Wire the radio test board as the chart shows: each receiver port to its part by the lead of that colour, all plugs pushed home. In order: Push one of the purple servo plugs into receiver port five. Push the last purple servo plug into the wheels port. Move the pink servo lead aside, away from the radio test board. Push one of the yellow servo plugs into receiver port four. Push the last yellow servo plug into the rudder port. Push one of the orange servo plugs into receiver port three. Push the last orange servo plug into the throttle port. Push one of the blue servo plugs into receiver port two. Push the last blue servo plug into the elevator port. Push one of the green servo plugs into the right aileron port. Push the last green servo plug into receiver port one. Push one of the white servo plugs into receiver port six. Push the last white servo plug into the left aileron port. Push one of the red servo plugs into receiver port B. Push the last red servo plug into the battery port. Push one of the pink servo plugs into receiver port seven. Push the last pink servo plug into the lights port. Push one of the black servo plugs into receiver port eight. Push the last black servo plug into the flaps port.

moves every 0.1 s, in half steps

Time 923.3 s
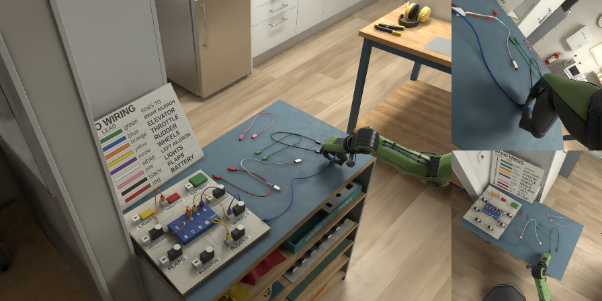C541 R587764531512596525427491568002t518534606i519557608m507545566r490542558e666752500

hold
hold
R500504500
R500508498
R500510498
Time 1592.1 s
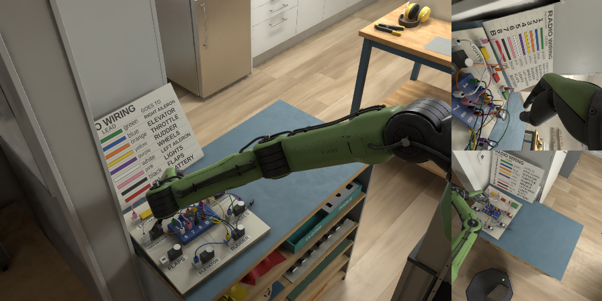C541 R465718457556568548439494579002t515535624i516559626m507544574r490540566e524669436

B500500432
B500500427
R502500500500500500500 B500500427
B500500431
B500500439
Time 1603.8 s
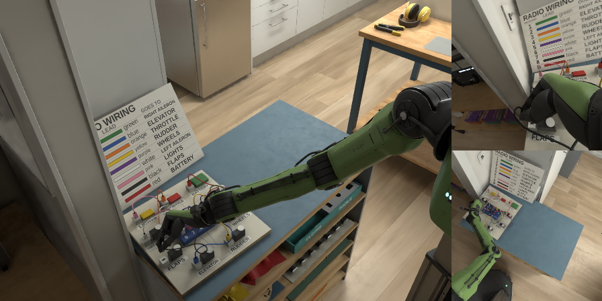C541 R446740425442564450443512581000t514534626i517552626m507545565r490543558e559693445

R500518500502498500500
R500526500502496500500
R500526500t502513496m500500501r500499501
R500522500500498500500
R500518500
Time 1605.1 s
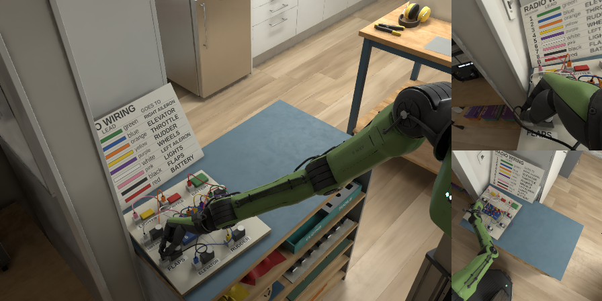C541 R446748425445566449440512579000t514534626i517552626m507545566r490542559e557694441

hold
R502504498
R502504498500500500500
Rt501512497
R500504500
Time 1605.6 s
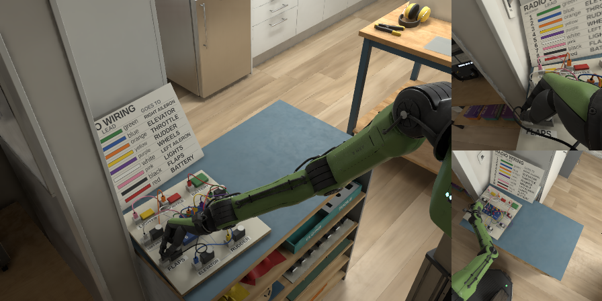C541 R446749425445566449440512579000t514534626i517552626m507545566r490542559e558694441

hold
R500504500
R500504500
Rt502513497i501491497
Rt503514496i502490496r500500499
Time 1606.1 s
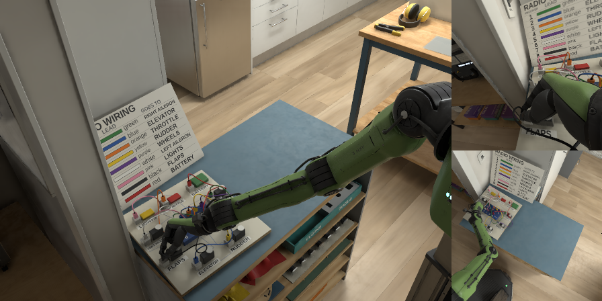C541 R446750425445565448440512579000t514534626i516552626m507545566r490542559e557694440

Rt502516495i502488496m500500499r500501498
Rt502518494i502487495m500500498
Rt502519494i502486495r500501498
R498504500t503520494i503485494m500500498
R498504502t503518494
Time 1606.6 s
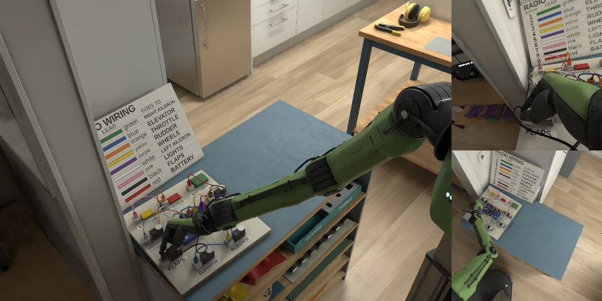C541 R446750425445565448440512579000t514535625i516552626m507545564r490543557e557694440

R498504502
R496502503
hold
hold
hold
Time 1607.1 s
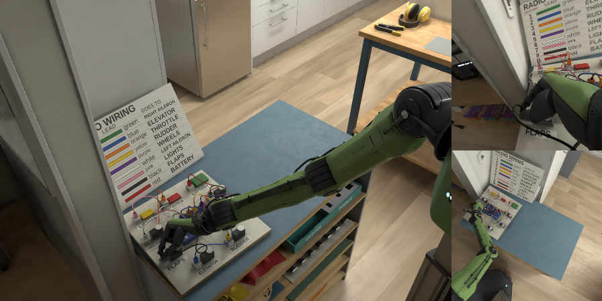C541 R446750425445566449440512579000t516536625i521553626m507545563r490543556e557694440

R498502500498502498500
R500502500497506496500
R500502500497508494500
R500502500497508494500
R500502500497508494500
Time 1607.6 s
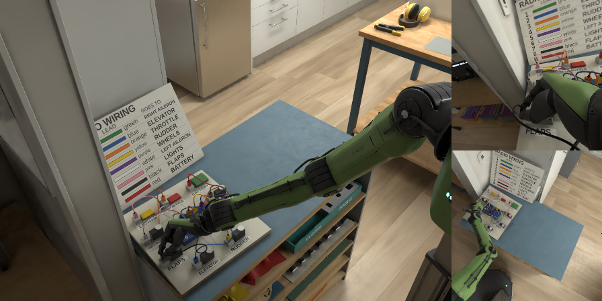C541 R446750425445566449444515581000t516536625i521553626m507545563r490543556e557694440

R500500498497508494500
R500500498497508494500
R500502498497508494500
R500502500497508494500t503514496
R500502500497508494500t503516495i499483493
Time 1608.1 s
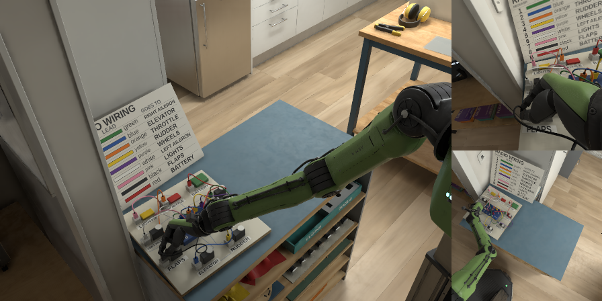C541 R446750425444567451451521585000t515536625i521553626m507545563r490543556e556694439

R500502500497506496500
Rt503517495i498483493
Rt503517495i497482493
hold
Rt504518494
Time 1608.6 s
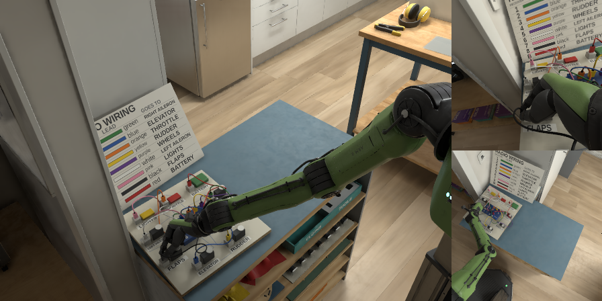C541 R446750425444567452454523586000t513534626i518550625m507545563r490543556e556694438

Rt507520494i501486495
Ri502489496
Rt508520494i502490496
R500504502t508519494i502490496
R498506502t507518495
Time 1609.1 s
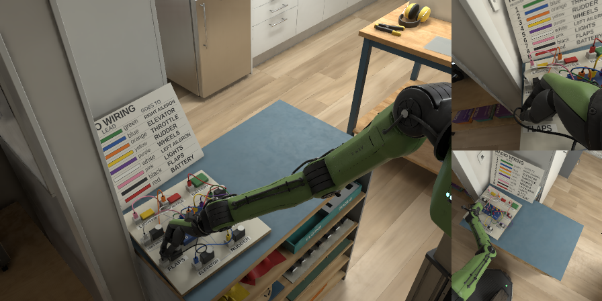C541 R446750425444567452454523586000t514535626i517552626m507545563r490543556e555694438

Rt506516495
Ri501487495
R500504500t504514496
hold
hold
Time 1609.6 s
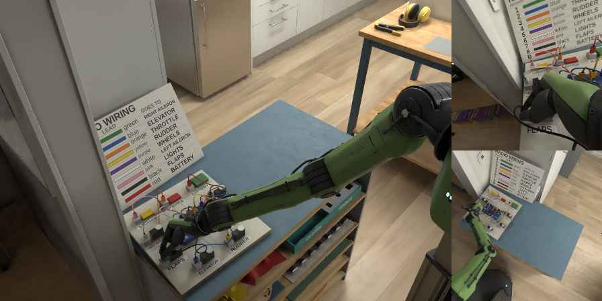C541 R446750425444567452454522586000t515535626i516553626m507545563r490543556e555694438

R500508498500498500500
R500510498502496500500
R502510498502496502500
R502510498502494502500
R500510498504492501500
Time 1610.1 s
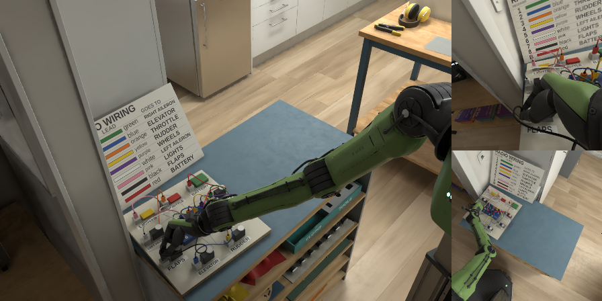C541 R446750425444567451451521584000t515535626i516553626m507545563r490543556e555694438

R500510498505492503500
hold
hold
Rt502514496
hold
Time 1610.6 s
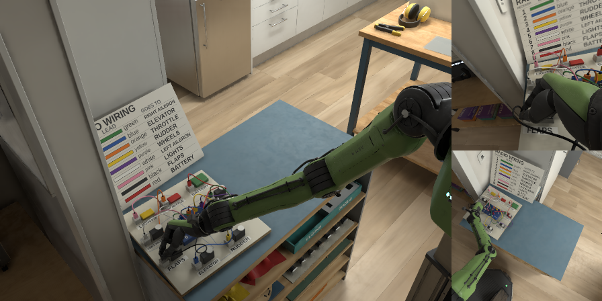C541 R446750425444567450447518583000t515535626i516553626m507545563r490543556e556694439

R502506500502500498500t502516495i502486495
R502508500504498497500t503517495i503485495
R500510502506498497500i503484494
R500510502505498495500
R500510500505498495500t502519494
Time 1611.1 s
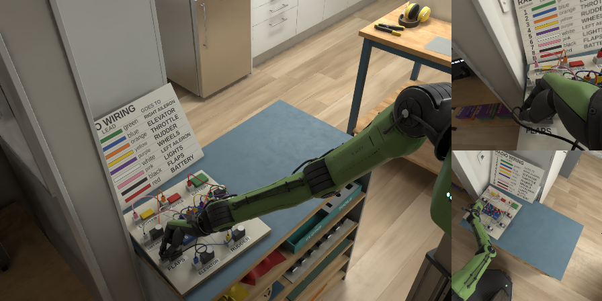C541 R446751425446568451446517583000t515534626i518551625m507545563r490543556e555694438

Ri501487495
R500512500502498498500
R502514502
R502516502
hold
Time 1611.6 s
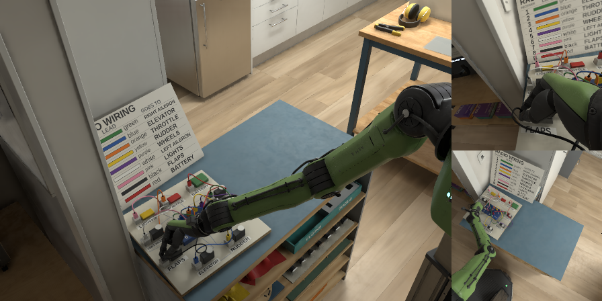C541 R446751425447570452446516582000t515533626i518550625m507545563r490543556e555694438

hold
hold
R498502500500500500500
hold
hold
